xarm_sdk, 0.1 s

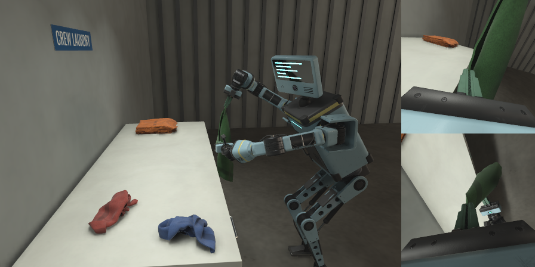R 584 -173 1139, 43 -7 -90, -89 13 -43, 3. L 634 -119 901, 21 -98 -3, -98 -21 0, 3. Base. Camera 823 1559 1489, -4 -95 -29, -100 5 -2
right.set_servo_cartesian([583.8, -172.7, 1139.3, -154.4, -0.2, -98.7])
right.set_gripper_position(20)
left.set_servo_cartesian([634.0, -118.7, 900.9, -175.3, -88.2, -82.6])
left.set_gripper_position(20)
base.move(0.0, 0.0, 0.0)

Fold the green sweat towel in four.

right.set_servo_cartesian([583.8, -172.7, 1139.5, -154.5, -0.1, -98.6])
right.set_gripper_position(0)
left.set_gripper_position(0)
